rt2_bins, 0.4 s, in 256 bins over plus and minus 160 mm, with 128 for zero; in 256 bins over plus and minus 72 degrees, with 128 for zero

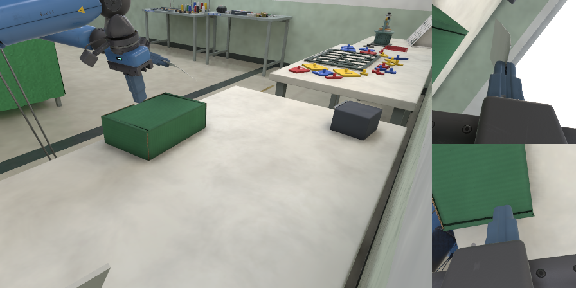R 451 -110 158, 16 18 -97, 74 -68 0, 0. L 519 136 183, 89 -41 -21, 35 31 88, 0. Base. Camera 509 -843 408, 16 87 -47, 99 -16 4

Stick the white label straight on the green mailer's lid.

0 129 130 126 109 144 127 255 102 74 133 149 124 107 255 128 128 128
